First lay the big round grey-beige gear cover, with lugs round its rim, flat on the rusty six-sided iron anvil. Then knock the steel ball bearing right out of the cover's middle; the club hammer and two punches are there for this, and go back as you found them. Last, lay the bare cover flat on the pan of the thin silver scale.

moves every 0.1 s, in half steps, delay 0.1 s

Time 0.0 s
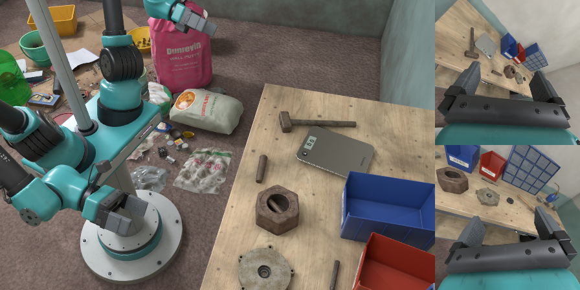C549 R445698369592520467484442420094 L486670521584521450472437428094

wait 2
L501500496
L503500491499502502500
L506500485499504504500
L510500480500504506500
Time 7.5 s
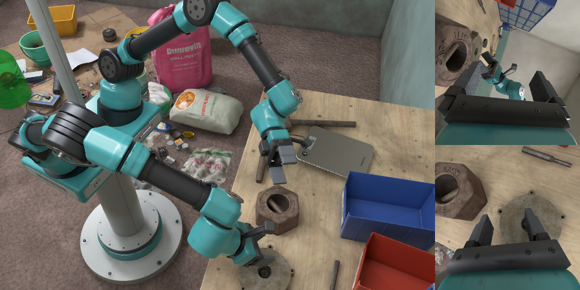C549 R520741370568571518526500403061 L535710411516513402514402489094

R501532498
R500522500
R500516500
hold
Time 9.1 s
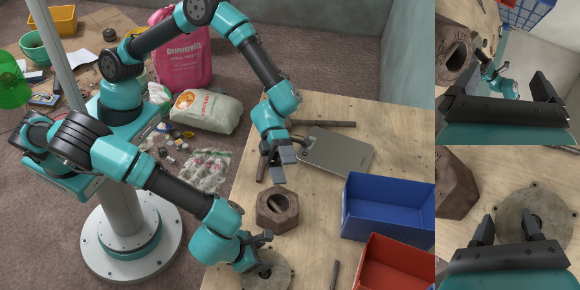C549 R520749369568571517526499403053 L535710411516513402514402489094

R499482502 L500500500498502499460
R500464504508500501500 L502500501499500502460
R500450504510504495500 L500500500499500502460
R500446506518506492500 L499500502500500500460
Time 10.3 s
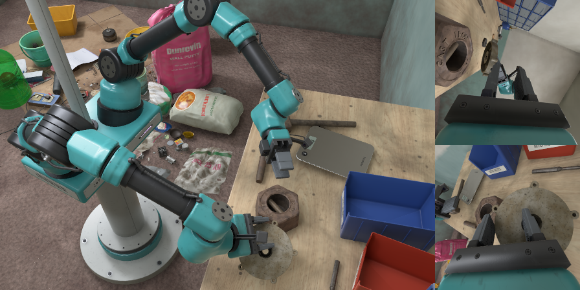C549 R521723373580548535515541410053 L536710411515512402514402490031

R500452511535512487500
R500454517532510488500
R501456522532510488500
R501456522534510489500
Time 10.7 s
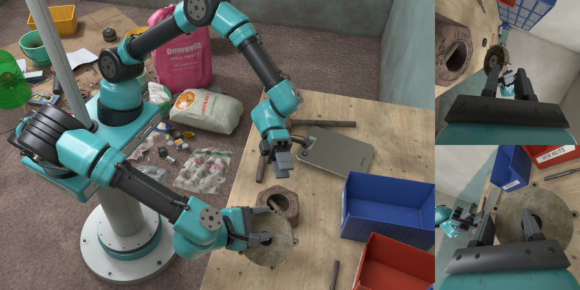C549 R521713376587531538512562422053 L536710411515512402514402490031

R499456521534510489500
R500456523534510489500
R501456522535510487500
R499456521535510487500
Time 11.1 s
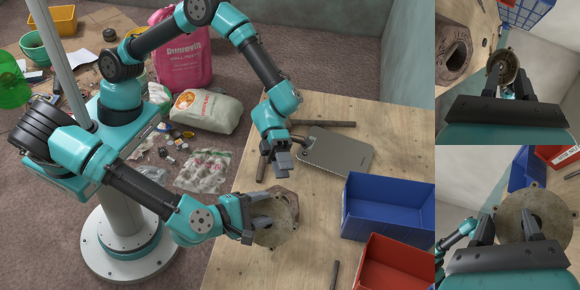C549 R521704381592514536512579439053 L536710411515512402514402490031

R499458521534510489500
R500458523534510489500
R499458521532510488500
R499458521532510488500
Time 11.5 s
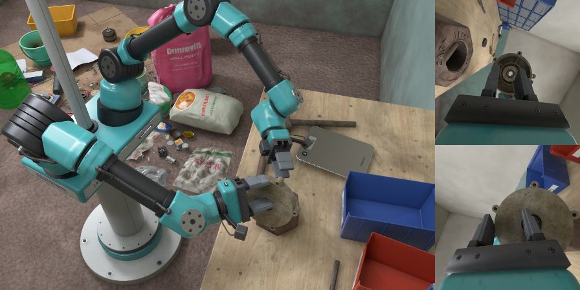C549 R521694385595497530515591461053 L536710411515512402514402490031

R499460521532510488500
R500468517527508491500
R498476510520506492500
R500486506
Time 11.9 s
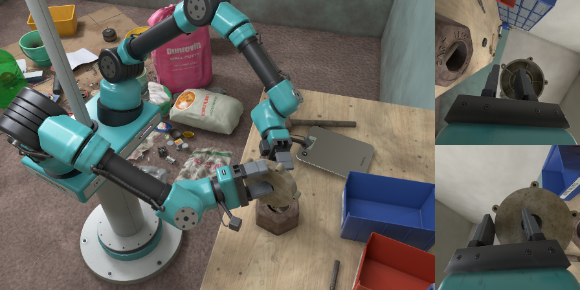C549 R521686389597484520520596480053 L536710411515512402514402490031

hold
hold
hold
L488500485
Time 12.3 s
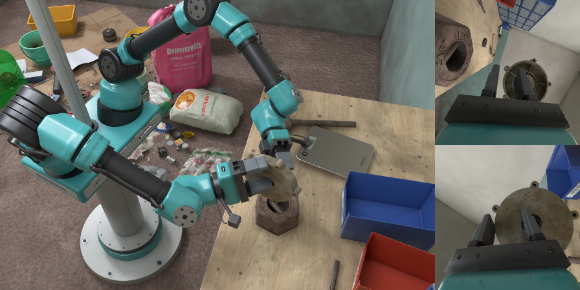C549 R521684390597482519521596484053 L536710411515512402514402490031

L476500468499498497500
L465500455
L464500453498496499500
L466498453
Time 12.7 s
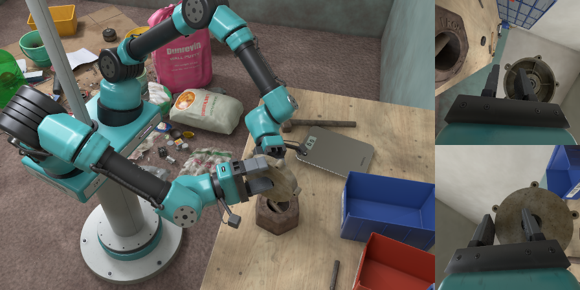C549 R521684390597482519521596484053 L530710404516511402513401491031

L475500465
L481498476
L490500486
L495500492
